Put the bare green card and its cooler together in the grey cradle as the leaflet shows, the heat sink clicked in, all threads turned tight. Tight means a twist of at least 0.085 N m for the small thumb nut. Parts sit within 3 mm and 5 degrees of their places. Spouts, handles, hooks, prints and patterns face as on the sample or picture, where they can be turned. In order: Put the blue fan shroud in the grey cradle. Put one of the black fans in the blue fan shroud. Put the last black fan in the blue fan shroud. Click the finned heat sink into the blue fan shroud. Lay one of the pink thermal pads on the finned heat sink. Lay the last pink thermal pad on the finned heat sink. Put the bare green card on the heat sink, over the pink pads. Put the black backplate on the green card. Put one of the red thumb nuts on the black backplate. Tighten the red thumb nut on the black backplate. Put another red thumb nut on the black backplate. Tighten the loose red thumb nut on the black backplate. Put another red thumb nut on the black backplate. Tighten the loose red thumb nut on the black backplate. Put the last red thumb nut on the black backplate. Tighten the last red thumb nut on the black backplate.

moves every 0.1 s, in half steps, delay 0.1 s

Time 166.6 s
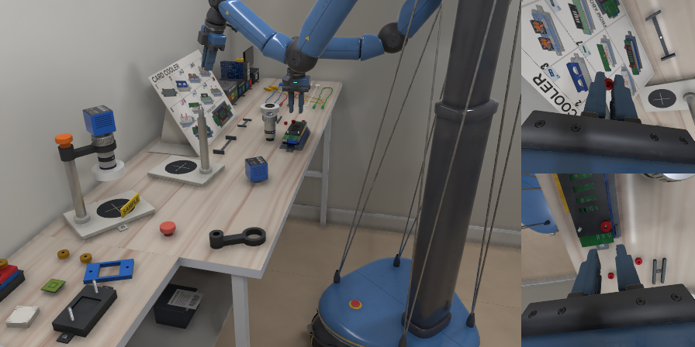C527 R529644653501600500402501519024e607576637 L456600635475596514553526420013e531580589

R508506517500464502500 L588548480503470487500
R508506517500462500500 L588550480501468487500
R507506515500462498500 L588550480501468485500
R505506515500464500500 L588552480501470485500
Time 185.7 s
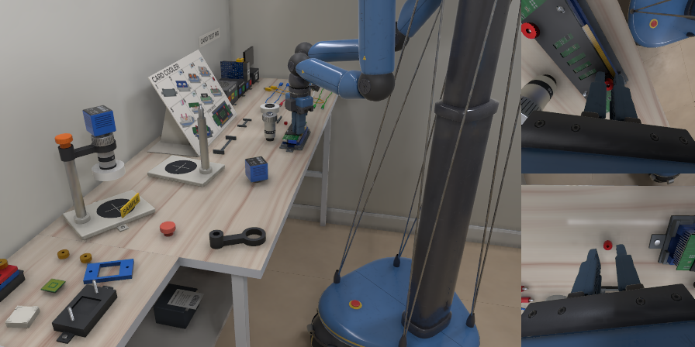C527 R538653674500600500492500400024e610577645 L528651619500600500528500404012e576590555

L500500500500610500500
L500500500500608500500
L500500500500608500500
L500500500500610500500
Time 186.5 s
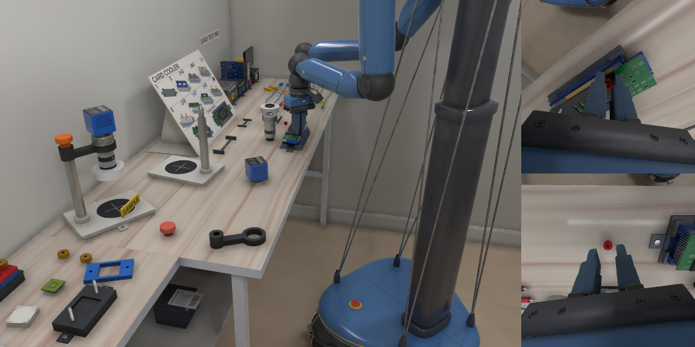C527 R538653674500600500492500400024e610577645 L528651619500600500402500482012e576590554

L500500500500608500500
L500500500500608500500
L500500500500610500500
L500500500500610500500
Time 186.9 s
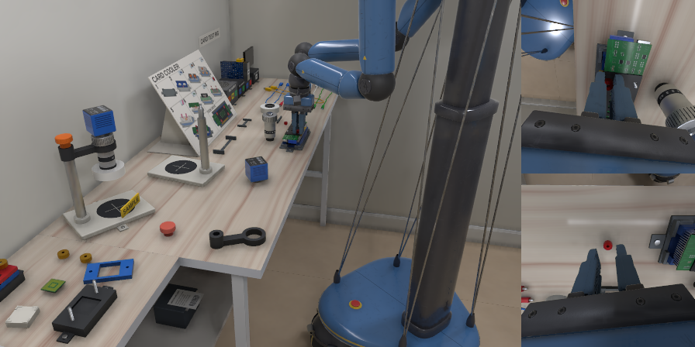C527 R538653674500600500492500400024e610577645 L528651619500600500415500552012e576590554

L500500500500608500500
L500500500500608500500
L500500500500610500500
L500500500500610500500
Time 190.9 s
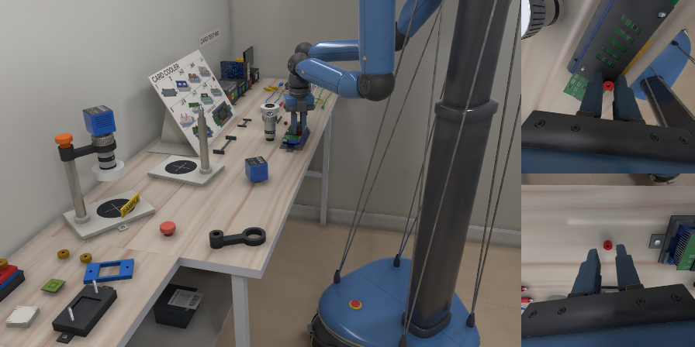C527 R538653674500600500492500400024e610577645 L528651619500600500595500532019e575590555

L500500500500480500500
hold
L500498498500500500481
L500498500
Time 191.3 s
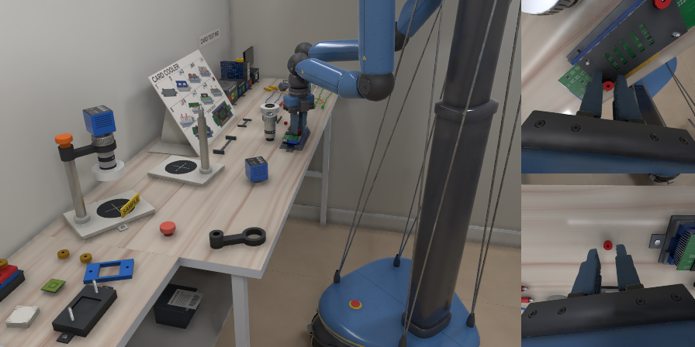C527 R538653674500600500492500400024e610577645 L528651619500600500591500540019e575590555

hold
hold
L500500500
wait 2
L500500500500546500500
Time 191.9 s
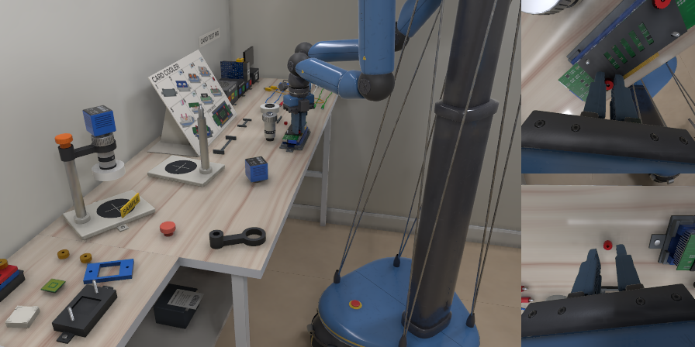C527 R538653674500600500492500400024e610577645 L528651619500600500591500540013e575590555

L500500500500592500500
L500500500500606500500
L500502500502608500500
L500502500502610500500
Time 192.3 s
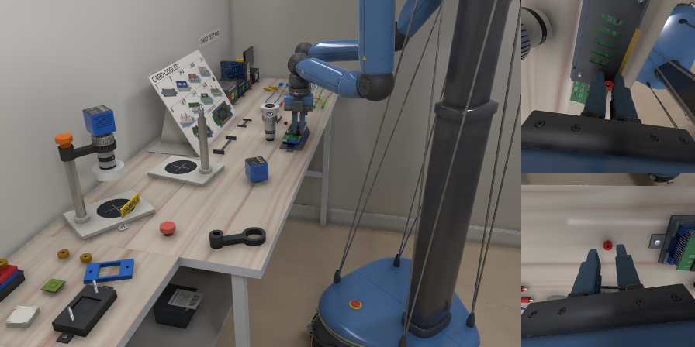C527 R538653674500600500492500400024e610577645 L528651619500600500594500466013e576590555

L500500500500610500500
L500500500500608500500
L500500500500608500500
L500500500500610500500
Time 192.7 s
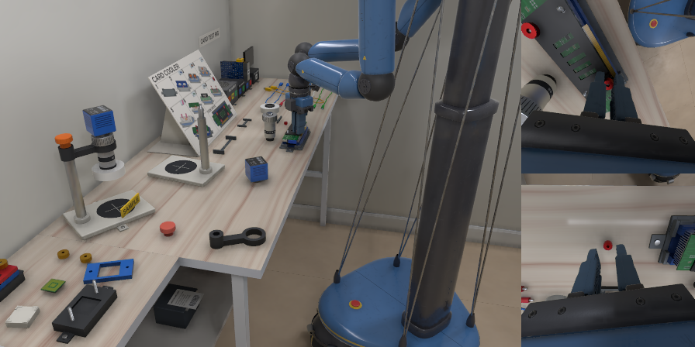C527 R538653674500600500492500400024e610577645 L528651619500600500538500407013e576590555

L500500500500608500500
L500500500500608500500
L500500500500610500500
L500500500500610500500
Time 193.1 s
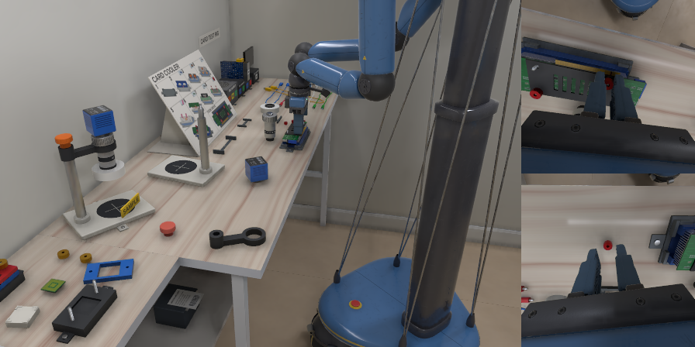C527 R538653674500600500492500400024e610577645 L528651619500600500456500410013e576590555

L500500500500608500500
L500500500500608500500
L500500500500608500500
L500500500500608500500
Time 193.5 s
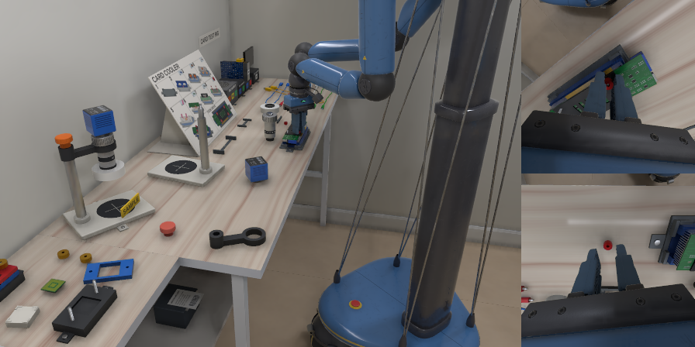C527 R538653674500600500492500400024e610577645 L528651619500600500404500471013e576590554

L500500500500610498500
L500500500500610498500
L500500500500608500500
L500500500500608500500
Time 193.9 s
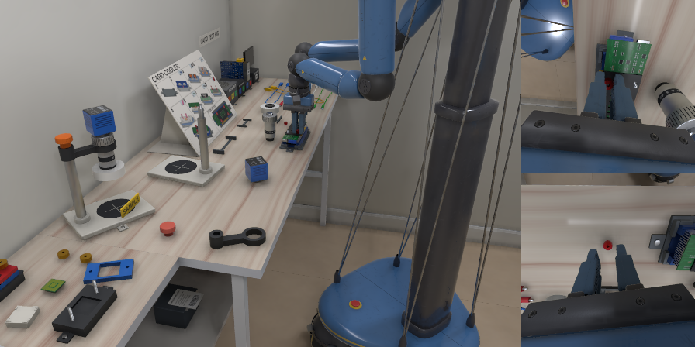C527 R538653674500600500492500400024e610577645 L528651619500600500415500552013e576590555

L500500500500608500500
L500500500500610500500
L500500500500610500500
L500500500500608500500
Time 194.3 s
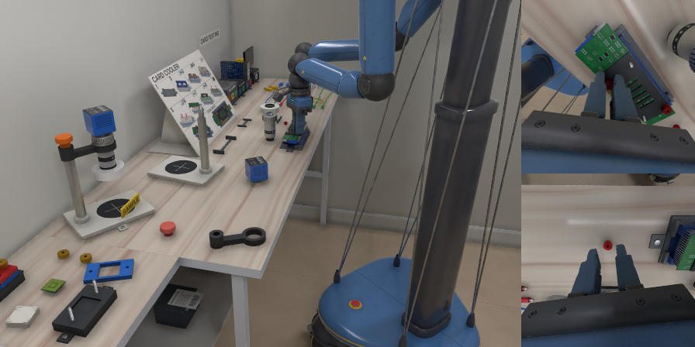C527 R538653674500600500492500400024e610577645 L528651619500600500481500598013e576590555

L500500500500608500500
L500500500500608500500
L500500500500602500510
L500500500500562500506
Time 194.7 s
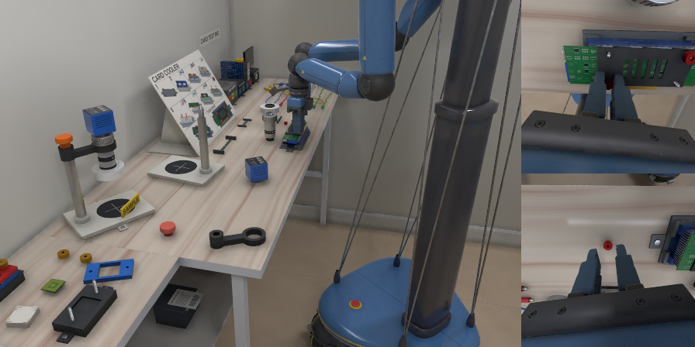C527 R538653674500600500492500400024e610577645 L528651619500600500559500581013e576590555

L500500500500522500500
hold
hold
hold
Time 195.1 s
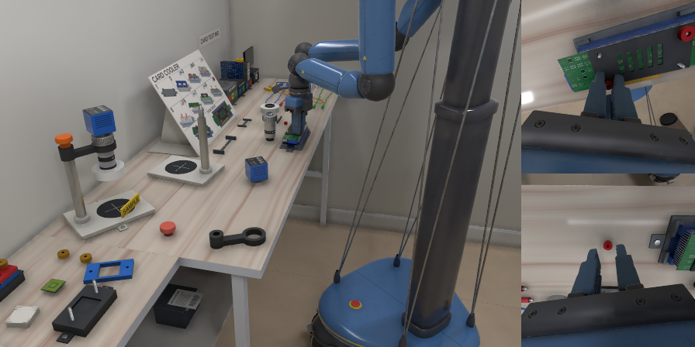C527 R538653674500600500492500400024e610577645 L528651619500600500566500575015e576590555

hold
hold
L502500500500492500500
L502500500500456500500
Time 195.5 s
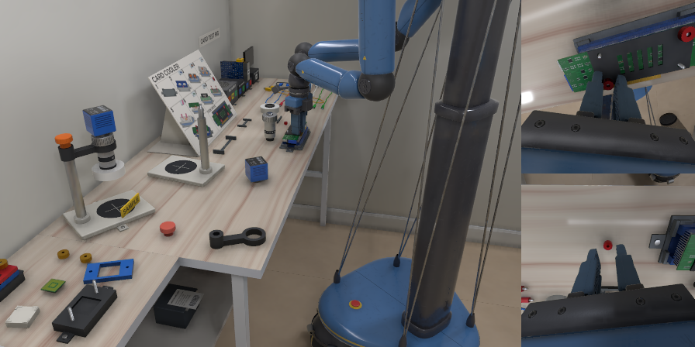C527 R538653674500600500492500400024e610577645 L528651619500600500564500577019e576590554

L500498500500420500500
L500498500500404500500
L500500500500400500500
L500500500500398500500
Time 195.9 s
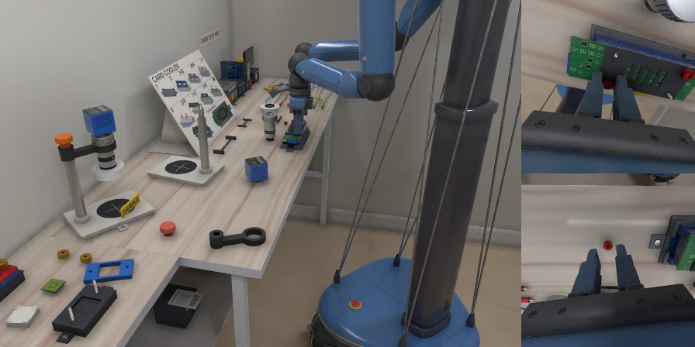C527 R538653674500600500492500400024e610577645 L528651619500600500502500600019e576590554

L500500500500400500500
L500498500500400500500
L500498500500400500500
L500500500500400500500
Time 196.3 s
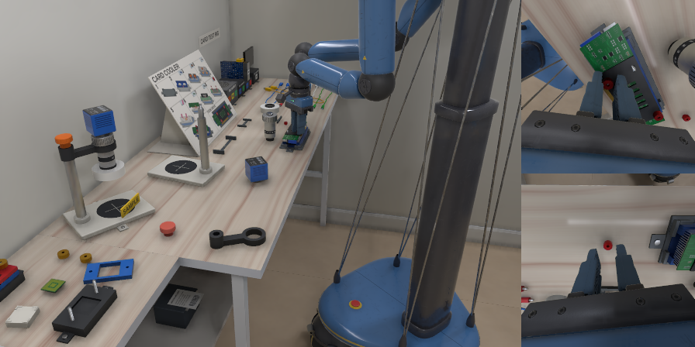C527 R538653674500600500492500400024e610577645 L528651619500600500425500566019e576590554

L500500500500400500500
L500500500500400500500
L500500500500400498500
L502500500500400498500
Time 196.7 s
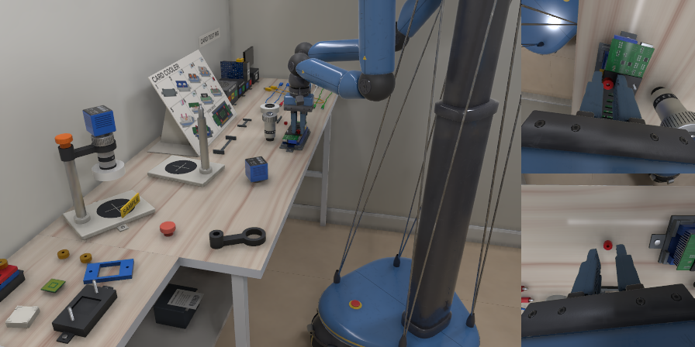C527 R538653674500600500492500400024e610577645 L528651619500600500400500505019e576590555

L502498500500400500500
L500498500500400500500
L500500500500400500500
L500500500500400500500
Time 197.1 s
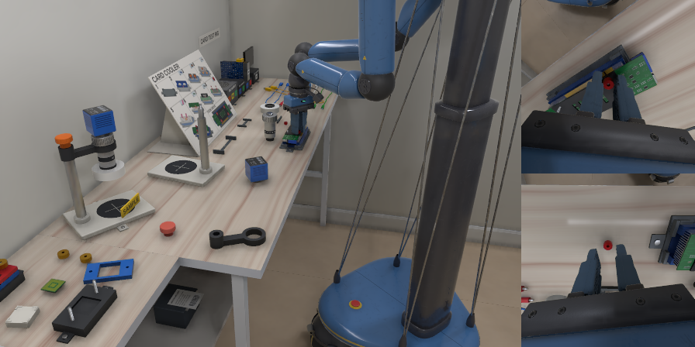C527 R538653674500600500492500400024e610577645 L528651619500600500425500434019e576590555

L500500498500400500500
L500500500500400500500
L500500500500400500500
L500498500500400500500
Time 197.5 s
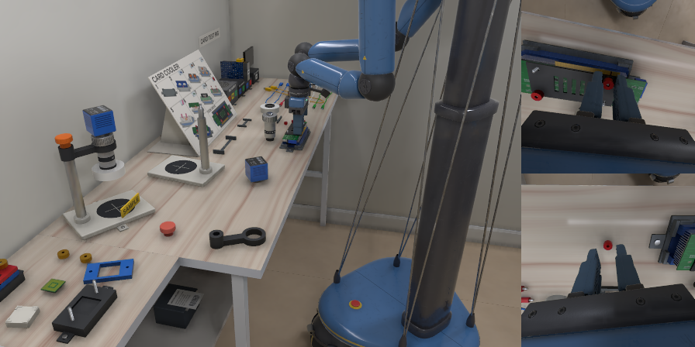C527 R538653674500600500492500400024e610577645 L528651619500600500492500400019e576590555

L500498500500400500500
L500500500500400500500
L500500500500406500500
L500500500500442500500
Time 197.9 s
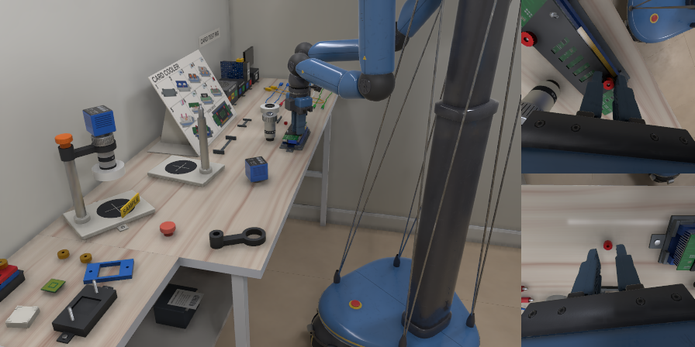C527 R538653674500600500492500400024e610577645 L528651619500600500566500425019e576590555

L502498500500480500500
hold
L500500500500500500481
hold
hold
